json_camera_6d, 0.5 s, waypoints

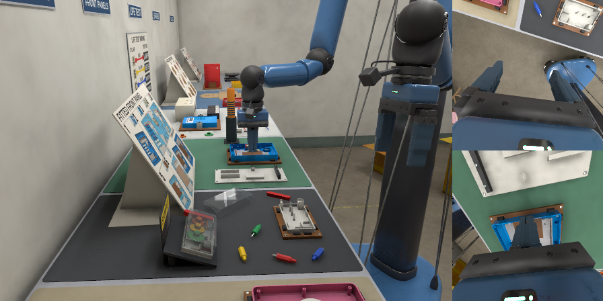R 86 -10 1162, 3 95 32, -100 4 -2, 3. L 314 2 654, -6 97 23, -12 -24 96, 94. Base. Camera 1227, -2 -95 -32
{"right": {"position": [0.086, -0.010, 1.162], "rotation": [0.028, 0.318, -0.948, -0.999, 0.037, -0.017], "gripper": 0.003}, "left": {"position": [0.314, 0.002, 0.654], "rotation": [-0.991, -0.025, -0.128, -0.118, -0.240, 0.964], "gripper": 0.094}, "base": [0.000, 0.000, 0.000]}

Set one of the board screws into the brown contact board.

{"right": {"position": [0.074, -0.002, 1.188], "rotation": [0.028, 0.317, -0.948, -0.999, 0.035, -0.018], "gripper": 0.000}, "left": {"position": [0.314, 0.002, 0.654], "rotation": [-0.991, -0.025, -0.128, -0.118, -0.240, 0.964], "gripper": 0.094}, "base": [0.000, 0.001, 0.000]}
